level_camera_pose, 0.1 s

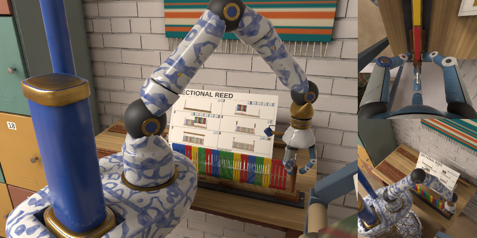R 349 544 842, 0 100 0, 80 0 60, 26, tips 0 -21 146, 19 11 146, -18 11 146. Base. Camera 664, -1 39 92, 100 3 0
R587636460500600500580500560026t500500500i500500500m500500500 B500500500

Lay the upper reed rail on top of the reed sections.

R587636460500600500580500560055t500484500i513508500m486508500
